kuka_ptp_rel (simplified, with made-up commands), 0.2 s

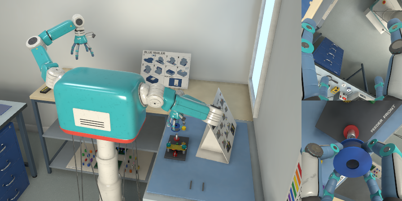R joints 18 67 -38 127 -118 88 149, 306 -338 111, -1 0 -100, 10 100 0, 42, tips 0 -27 123, 29 0 123, 0 28 122, -26 0 122. L joints 91 73 -55 100 -69 112 -37, 416 309 486, 0 0 -100, 0 -100 0, 126, tips 0 73 123, 73 0 123, 0 -73 123, -73 0 123. Torso joints 601. Base. Camera -1226 -599 1175, 84 23 -49, 26 -96 0

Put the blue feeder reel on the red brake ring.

R: PTP_REL {A1 -1.91, A2 0.53, A3 -0.30, A4 -0.35, A5 -1.29, A6 -1.82, A7 -0.86}
R: GRIP(26.9)
L: PTP_REL {A1 -0.04, A2 -0.01, A3 -0.02, A4 -0.09, A5 -0.05, A6 -0.01, A7 -0.10}
